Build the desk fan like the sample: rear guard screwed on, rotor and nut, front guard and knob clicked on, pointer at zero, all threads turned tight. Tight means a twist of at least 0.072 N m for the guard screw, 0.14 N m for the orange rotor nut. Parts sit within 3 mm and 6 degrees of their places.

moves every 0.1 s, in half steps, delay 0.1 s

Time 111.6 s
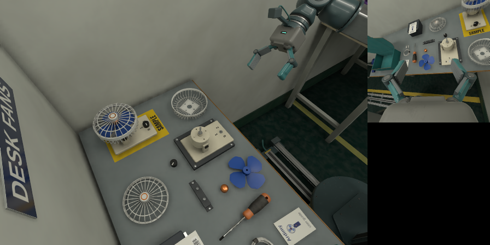C555 R552604367443556439449534579096e605578389

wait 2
Re500498498
R500502500e500500500
Re502498500
Re500498500
Re502496500
Re500496500
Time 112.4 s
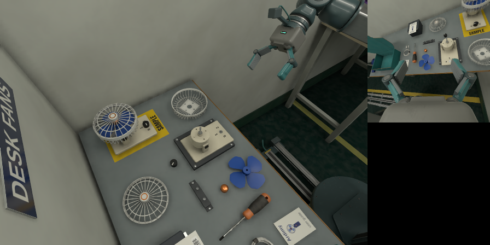C555 R552604367443556439449534579096e606578389

Re502492500
Re500492498
Re500492498
Re500492498
Re500492498
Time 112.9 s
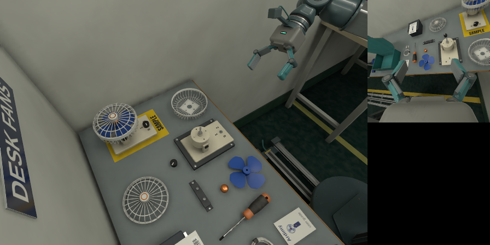C555 R552604367443555439449534579096e606576389

Re500492498
Re500492498
R500500500e500492498
Re500490498
Re500490500
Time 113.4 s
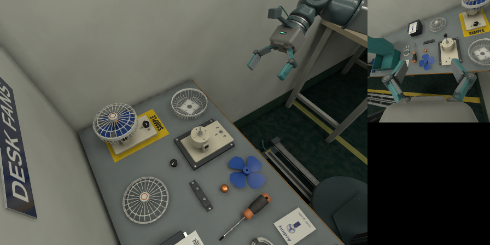C555 R552604367443556439449534579096e606575389

R500498500e500490500
hold
Re500496500
hold
hold
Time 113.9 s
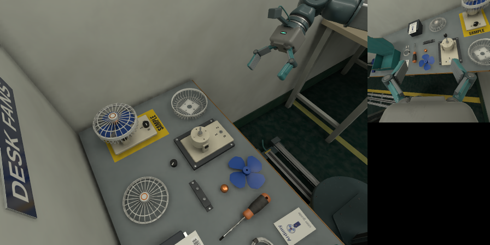C555 R552604367443556439449534579096e606574389

hold
hold
B498500500
B488500500
B472500500
B458500500
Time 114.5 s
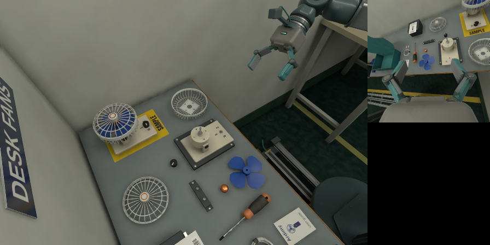C555 R555604363444556439449535579096e609573384

B452500500
B456500500
B468500500
B485500500
hold
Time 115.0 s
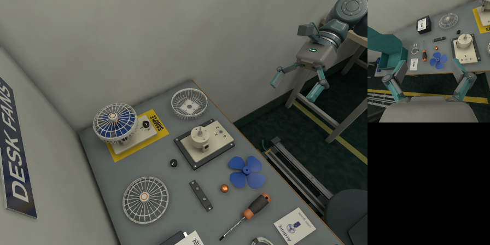C555 R566604345443556439449534579096e619573367

hold
hold
hold
hold
hold
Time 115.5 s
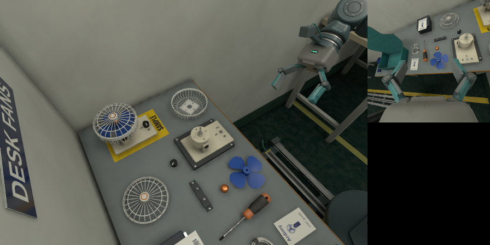C555 R565604346443556439449534579096e619573368

R500484500500500500460
R500466500500500500460
R495444503500500500460
R488436512502502500460
R468454528504504503460
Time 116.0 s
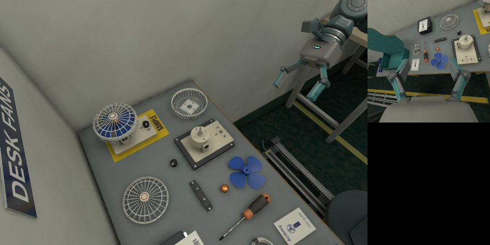C555 R565598346443556439449534579073e618567368

R446482549506506503466
R426518567507508505500
R412542579509508506500
R406558584511510506500
R406566586513510507500
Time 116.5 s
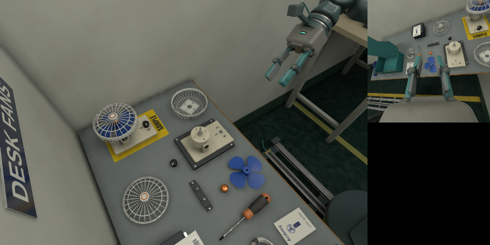C555 R550599359439557445452528583032e607569377

R406568588513510507500
R406568588513508507500
R406568588511508504500
R406568586511508504500
R406568586513508505500
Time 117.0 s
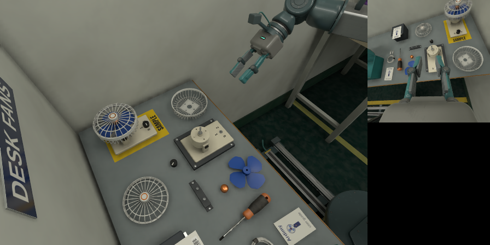C555 R533611375434559453456520587032e590579390

R406568586513508505500
R404568585513508507500
R404568587511508504500
R404568587511506504500
R406568586513506505500
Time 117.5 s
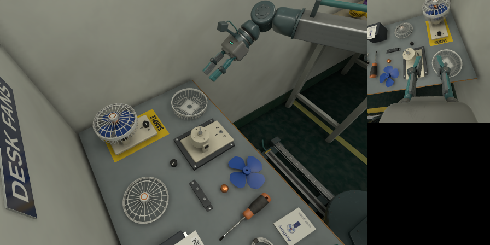C555 R514625392430560461460512591032e573591403

R406570586513506505500
R408570584513506505500
R416578577511506504500
R428584566509504504500
R451576545
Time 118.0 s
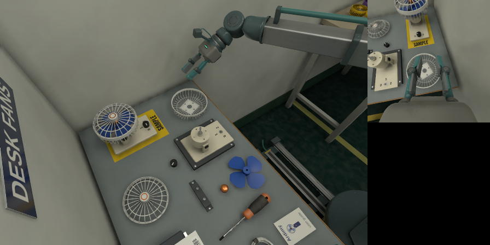C555 R496640409427561469463503593032e557604415

R472564527
R488540512502502500500
hold
hold
hold
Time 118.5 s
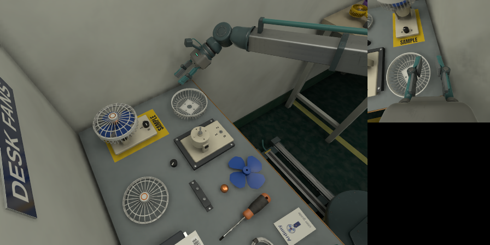C555 R491650414426561471464500593032e554612417

hold
hold
R504518503
R506536503
R509566506
R511586508
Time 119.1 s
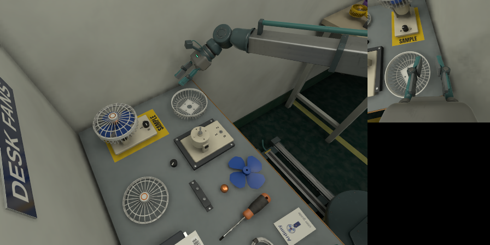C555 R491653414426561471464500593032e554616417

R509586508
R505572505
R502544502
hold
hold
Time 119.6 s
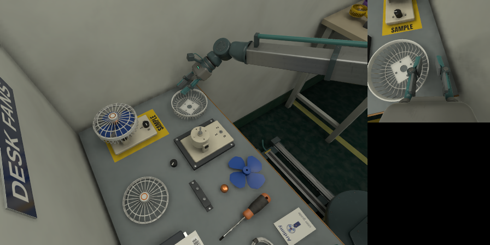C555 R492668415426561471464500593032e555628418

hold
hold
R500500500500500500468
hold
hold
hold
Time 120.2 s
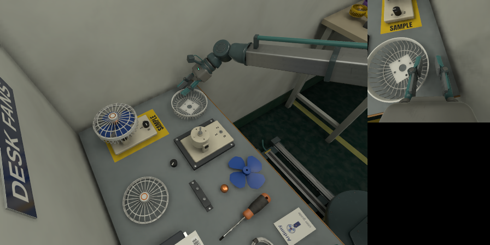C555 R492668415426561471464500593014e555628418

hold
hold
hold
hold
R500492500
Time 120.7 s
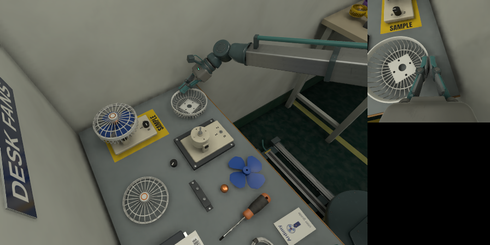C555 R492668415426561471464500593003e555628418

R500478500
R501452496
R503422493500502500500
R507398483500504500500
R510384469500508500500
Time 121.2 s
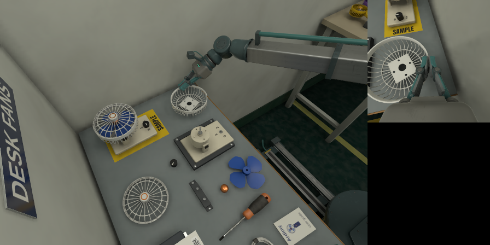C555 R493660414426561472464500593003e556618417

R515382452500512500500
R521388435500516502500
R528402418500518502500
R533416402500522502500
R537432393500524500500
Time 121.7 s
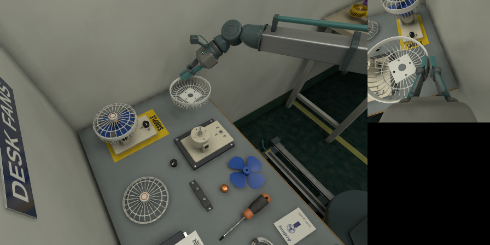C555 R496637403423561479473500596003e563599400

R538440385500526500500
R539452381500528500500
R540462379500528500500
R538482387500524500500
R533510404500520500500
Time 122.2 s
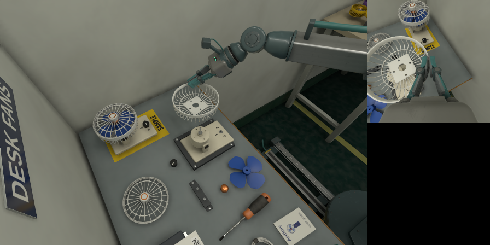C555 R505627377421561495493500600003e573591371

R524532429500514502500
R514544458
R506538479500504500500
R503526494
hold
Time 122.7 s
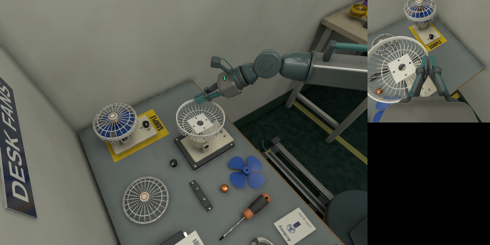C555 R508633368420560500500499600003e577596360

hold
hold
hold
R498512498504500499500
R498526498508500500500
R499546496508500500500
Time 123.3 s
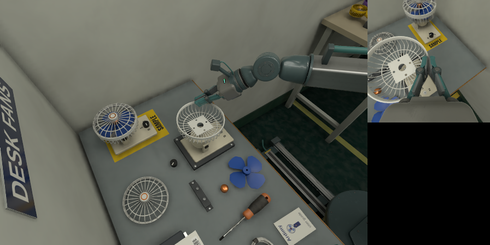C555 R508635368421561501500498600003e576598359

R498558498506500499500
R500554498
R500542500
R500532500
R500526500
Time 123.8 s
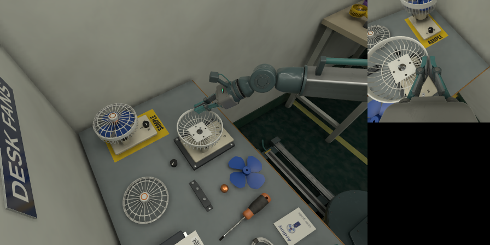C555 R508644368421561503500495600003e576606358

hold
hold
hold
hold
R500506498502498498512
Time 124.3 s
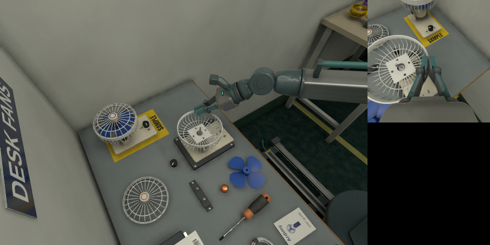C555 R508646368420561503500496600003e576607359

hold
hold
hold
R500500500
hold
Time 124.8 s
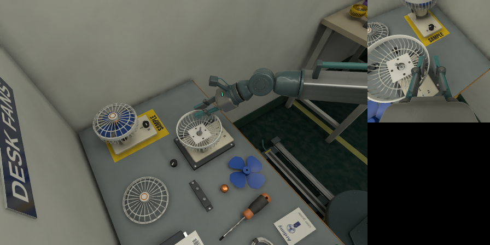C555 R508647368421561502499495600018e576608358

R500498500
R500484500
R500466498500498500500
R498444487501486496500
R499430475502468490500
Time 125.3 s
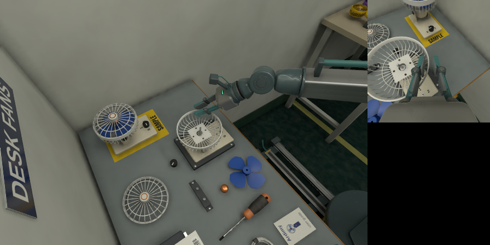C555 R508642367421561501497495600018e576604359

R497434455503444482500
R496450436505422474500
R496472426508408471500
R497486422512400470500
R499496422515398472500
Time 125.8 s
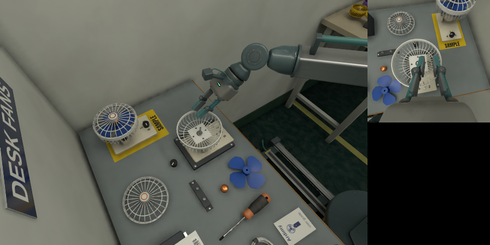C555 R507633355440574469449495586018e564590365

R499502420519398475500
R499506422523398478500
R499506422526396481500
R498508426530398483500
R498508426531398488500
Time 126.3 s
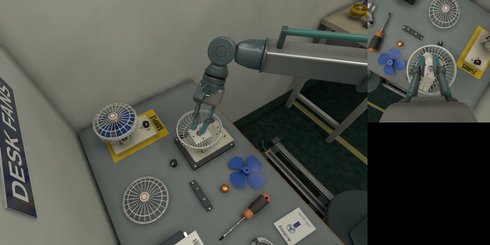C555 R507634340482587455405496531018e541584359

R498510428532400494500
R496512428533398498500
R496518428534398504500
R494522427533400508500
R494530427530400514500
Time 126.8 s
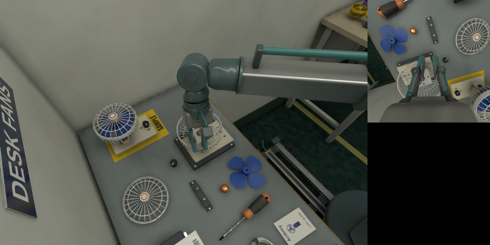C555 R506637325509596474408498461018e525582336

R492540427527400517500
R491560429524400521500
R491578431522404523500
R493598442517420519500
R494606456511438516500
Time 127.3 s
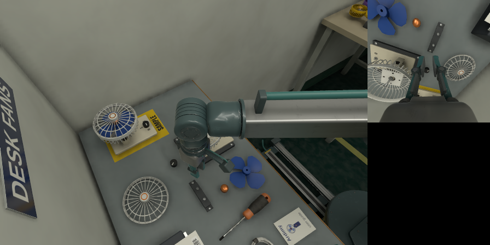C555 R504650311505600497452499412018e526592312

R497596473506462511500
R499574485503480507500
R499544494
hold
hold
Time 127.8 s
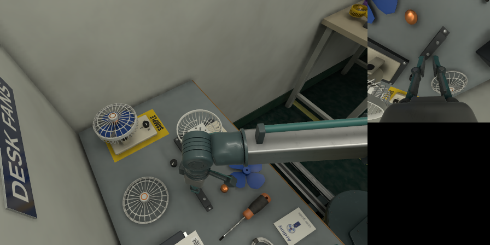C555 R503664308500600500468500405018e528604307

hold
hold
R504514501
R506526503500498500500
R506536503
R504536503
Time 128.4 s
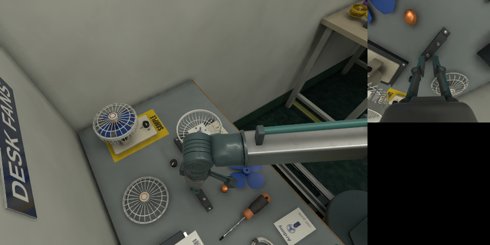C555 R504666308500600500468500405018e529607308

R502526500
hold
hold
hold
hold
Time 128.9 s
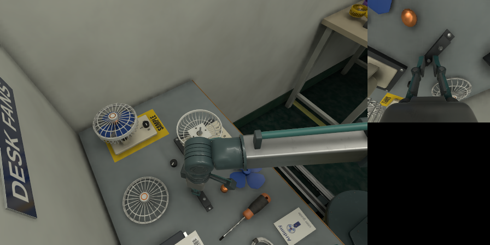C555 R504670308500600500469500405018e529610308

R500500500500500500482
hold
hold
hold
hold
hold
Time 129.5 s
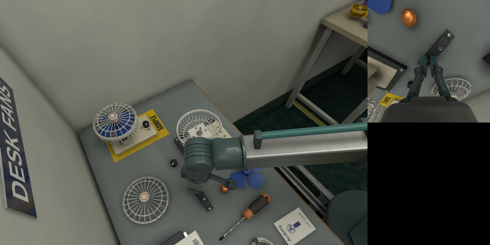C555 R504670308500600500469500405008e529610308

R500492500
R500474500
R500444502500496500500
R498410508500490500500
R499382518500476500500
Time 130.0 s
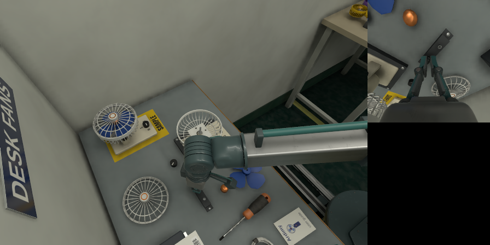C555 R504665308500600500470500405008e529603308

R500368531500456500500
R501372547500432500500
R501390559500410500500
R499414569500396500500
R500438575500390500500
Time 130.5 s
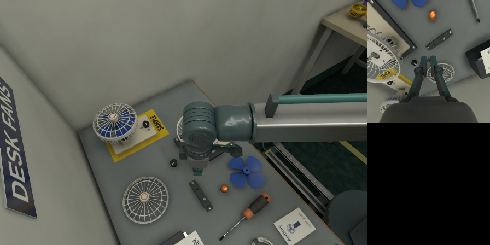C555 R504641316500600500510500400008e529582316

R500458575500388500500
R499474577500386500500
R499484577500386500500
R499492577500386500500
R499494577502386500500
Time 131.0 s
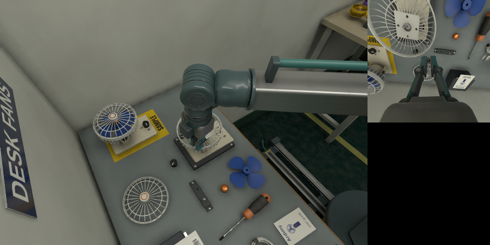C555 R504634331500600500577500436008e529577330

R500496575502386500500
R499498577502386500500
R500500575500384500500
R500512573500390500500
R499530567500400500500
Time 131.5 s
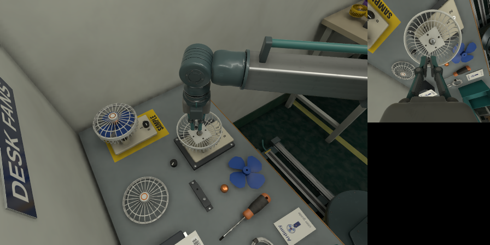C555 R504633347500600500599500510008e529577344

R498544551500422500500
R500552533500450500500
R499546514
R501528504
hold
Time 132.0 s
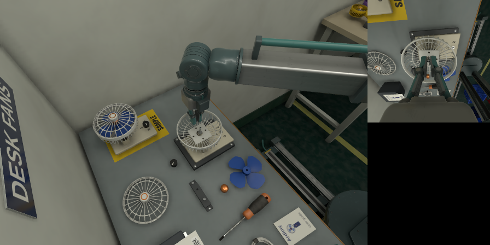C555 R504642355500600500586500551008e528584350

hold
R500502500
hold
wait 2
R500514500
R502528500
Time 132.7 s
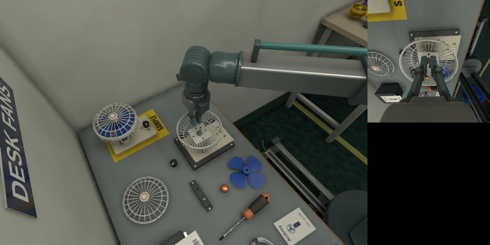C555 R504643355500600500586500551008e528585350

R502538500
R502540500
R502534500
R500528500
R500518500
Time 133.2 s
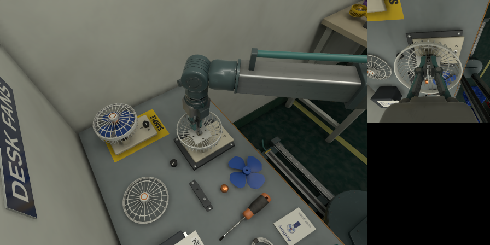C555 R504650355500600500586500551008e529592350

hold
R500510500
R500510500498500500500
hold
hold
hold
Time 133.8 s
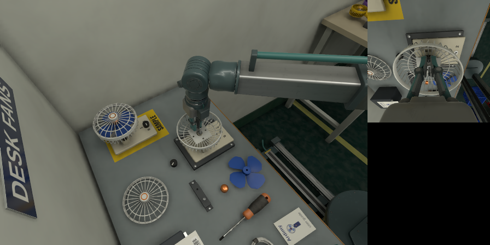C555 R505650355500600499586501551008e529592350

R498508498
R499504496
hold
hold
R498504498
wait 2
R500504498
R502504498
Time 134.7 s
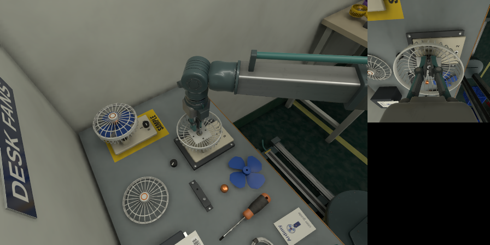C555 R504650355500600500586501551008e529592350

hold
hold
R502504500
hold
R504504503
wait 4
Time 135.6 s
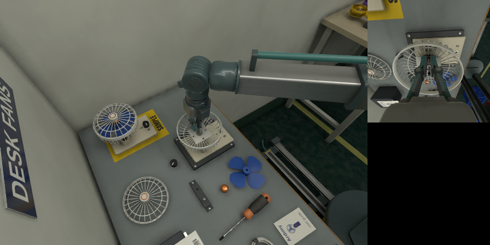C555 R505650355500600499586501551008e529592350

R500504502
R499504504
hold
hold
hold
hold
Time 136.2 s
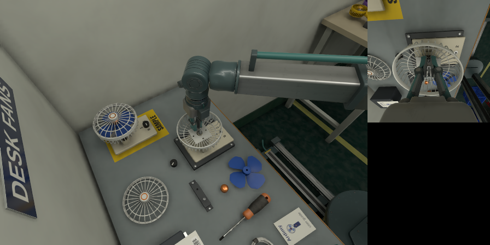C555 R505651355500600499586500551008e529592350

hold
R500502500
R500506500
hold
hold
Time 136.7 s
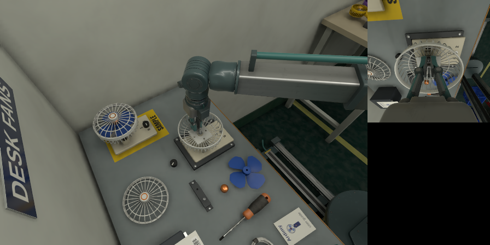C555 R505651355500600499586501551008e529593351

hold
hold
R500500500500500500511
hold
hold
hold
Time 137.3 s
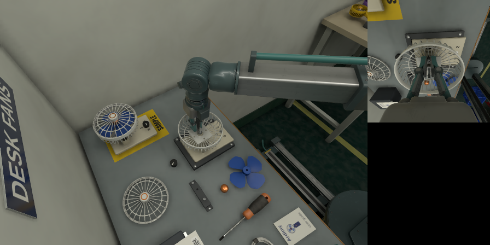C555 R505651355500600499586501551015e529593350

hold
hold
R500492500
R500476500
R500448498
R501420494500504500500
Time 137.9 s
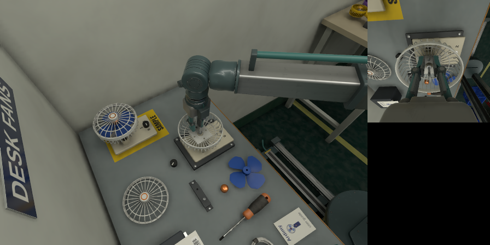C555 R505646355500600499586501551019e529590350

R503408474500518500500
R505412442500540500500
R508440408500562500500
R511472382500580498500
R511502368500592498500
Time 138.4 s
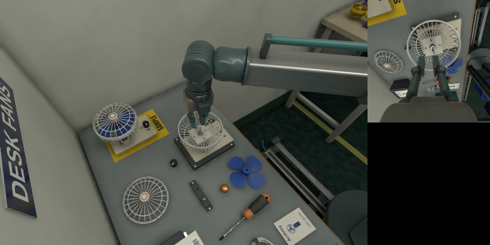C555 R506633343500600500597500524019e531577339

R512522362500596498500
R512536362500596500500
R512548364500594500500
R511562370500590500500
R511576380500584500500
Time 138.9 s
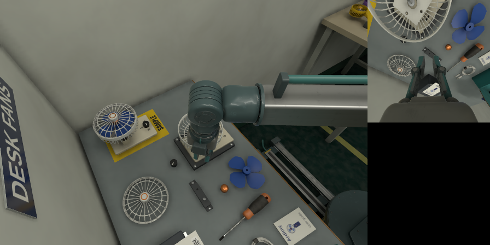C555 R508641316500600500592500460019e533583315

R509592398500572500500
R507606420498556500500
R504602446498540500500
R504588468
R503560486
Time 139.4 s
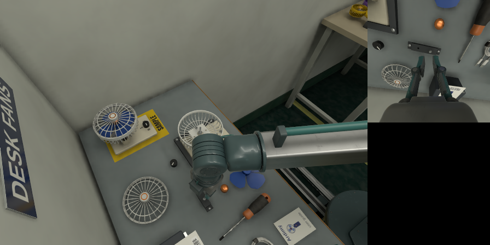C555 R509660300500600500570500429019e534600301

R501532494500504500500
R500514498
hold
hold
hold
